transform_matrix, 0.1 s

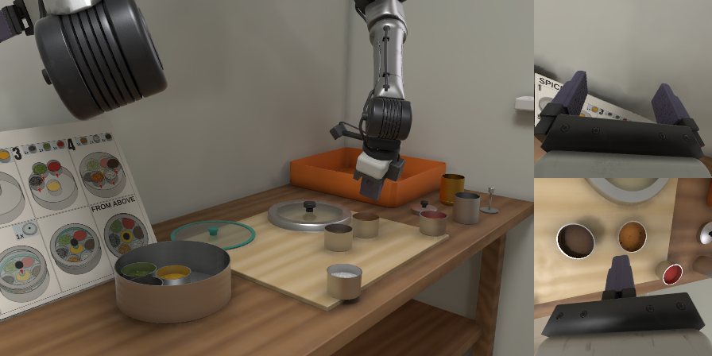R -97 -406 122, 32 -29 -90, 6 -94 33, 0. L 281 80 441, 95 14 -27, 18 -98 12, 94. Base. Camera -601 572 429, 60 -76 -25, -79 -62 0
right matrix: 0.947 0.059 0.316 -0.097 0.156 -0.943 -0.292 -0.406 0.280 0.326 -0.903 0.122; gripper: 0.000
left matrix: 0.250 0.184 0.951 0.281 0.168 -0.975 0.144 0.080 0.954 0.124 -0.275 0.441; gripper: 0.094
base: 0.000 0.000 0.000

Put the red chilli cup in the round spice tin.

right matrix: 0.976 0.028 0.214 -0.123 0.083 -0.964 -0.252 -0.455 0.199 0.264 -0.944 0.116
left matrix: 0.250 0.184 0.951 0.281 0.168 -0.975 0.145 0.079 0.954 0.124 -0.274 0.441
